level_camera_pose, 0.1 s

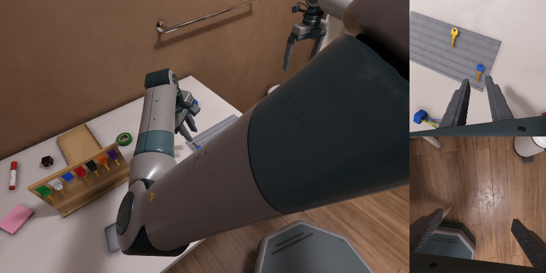R 382 491 844, 0 100 0, 93 0 37, 128. L -83 552 509, 18 96 21, -43 27 -86, 29. Base. Camera 655, -5 74 67, 100 6 0
R596623461500600500593500537128 L479638377518596521457527414029 B500500500

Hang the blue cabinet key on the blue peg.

L481640379510599509440514421029
